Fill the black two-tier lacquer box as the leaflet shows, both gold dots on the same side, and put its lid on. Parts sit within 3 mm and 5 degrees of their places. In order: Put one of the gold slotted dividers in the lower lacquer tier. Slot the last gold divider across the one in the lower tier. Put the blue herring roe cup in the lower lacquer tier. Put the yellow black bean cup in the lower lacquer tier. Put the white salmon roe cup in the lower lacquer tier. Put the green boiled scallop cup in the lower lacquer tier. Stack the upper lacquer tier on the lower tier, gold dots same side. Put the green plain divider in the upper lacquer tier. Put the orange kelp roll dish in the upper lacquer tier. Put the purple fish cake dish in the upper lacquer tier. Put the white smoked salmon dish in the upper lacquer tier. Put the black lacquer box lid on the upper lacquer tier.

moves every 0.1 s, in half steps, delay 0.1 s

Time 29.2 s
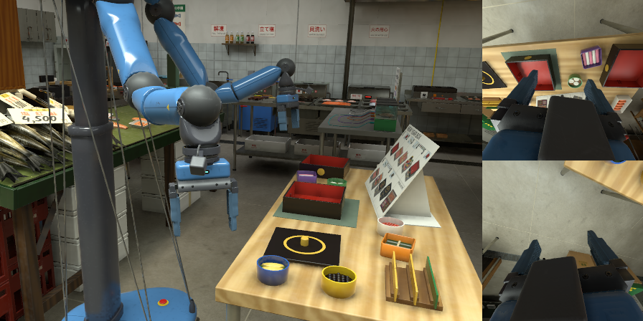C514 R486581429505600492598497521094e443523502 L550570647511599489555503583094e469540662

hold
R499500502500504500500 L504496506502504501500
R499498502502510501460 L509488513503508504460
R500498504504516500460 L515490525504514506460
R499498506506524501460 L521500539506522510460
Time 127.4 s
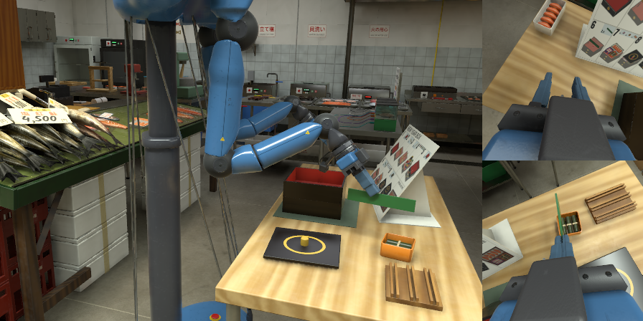C514 R595591525560574470456500410002e484574536 L598590681572569496494500400042e487574649

R480494559501462498500
R479494559500462500500
R479494559500462500500
R479492559502462501500
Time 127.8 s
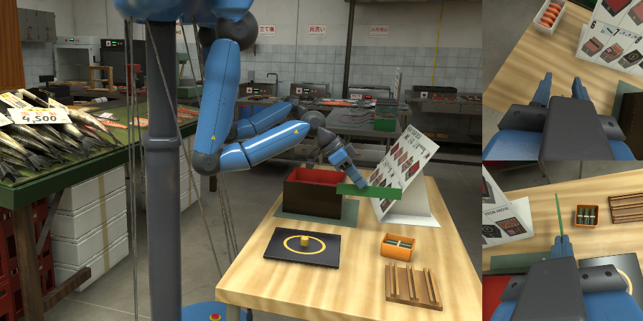C514 R591590538566574488483500401002e476572534 L597590681572569496494500400042e487574649

R478492560502462501500
R478494560500462500500
R477494558500462500500
R477494558500462500500
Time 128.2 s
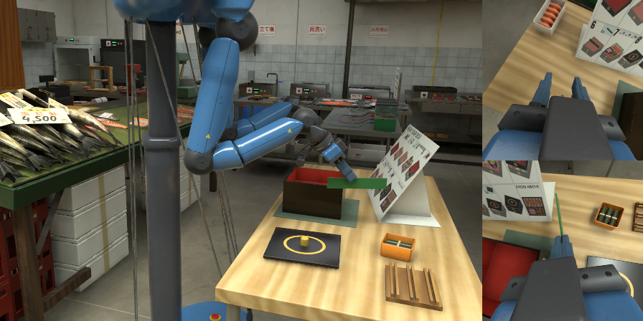C514 R586589551567574508512500401002e472571532 L598590681572569496494500400042e487574649

R476494559502462501500
R476492559502462501500
R474492559500462500500
R474494559500462500500
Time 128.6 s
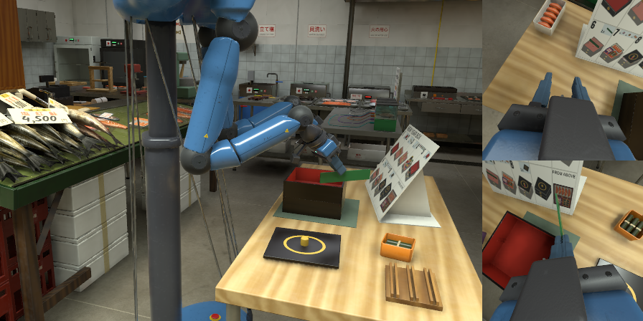C514 R581587564562574526540500408002e472571530 L597590681572569496494500400042e487574649

R474494559502462501500
R474492559502462501500
R472494558500462500500
R472498558500462500500
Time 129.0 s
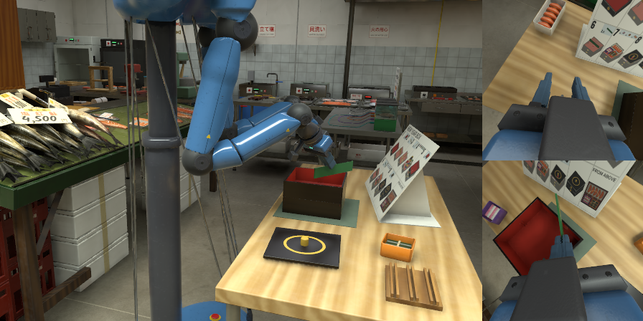C514 R575586577551574543564500423002e474572529 L597590681572569496494500400042e487574649

R473502556500462500500
R476510551502466501500
R479518543502470501500
R484526528500480500500
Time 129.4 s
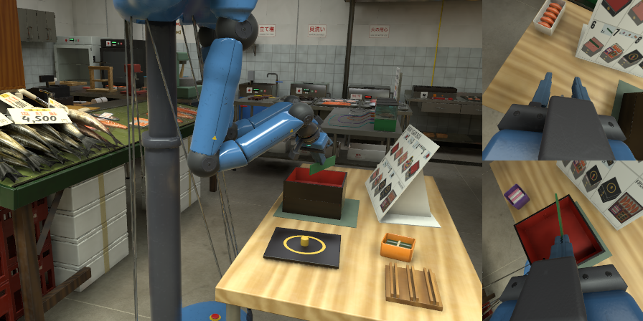C514 R569587589538574555582500443002e478572529 L598590681572569496494500400042e487574649

R491526514500490500500
R496518505
hold
hold
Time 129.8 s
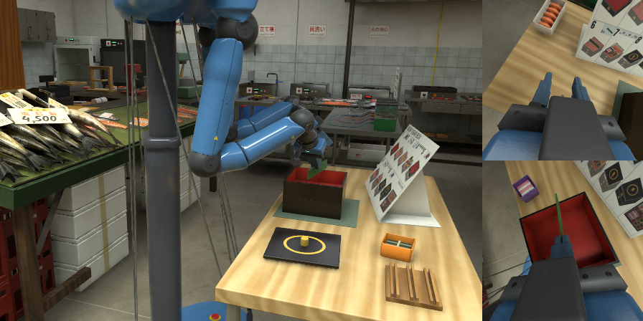C514 R568592592534574558586500449002e477572529 L598590681572569496494500400042e487574649

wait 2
R500502500
R500506500
R498508499
R498508499
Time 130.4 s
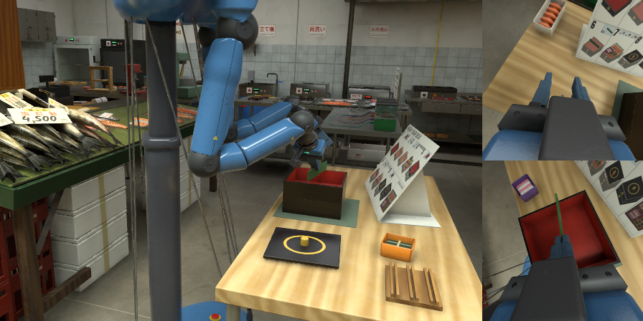C514 R568593592534574558586500449002e477572528 L598590681572569496494500400042e487574649

R500510500500498500500
R501510498500496500500
R503508499500492500500
R503506499500484500500
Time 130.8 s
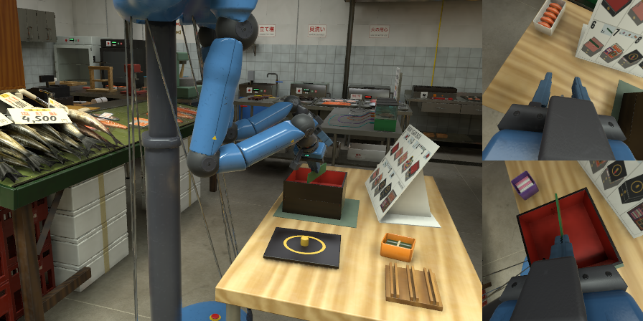C514 R568595591532574559588500452002e477572529 L597590681572569496494500400042e487574649

R503506499500480500500
R503506499500478500500
R503508499500482500500
R501510498499488502500
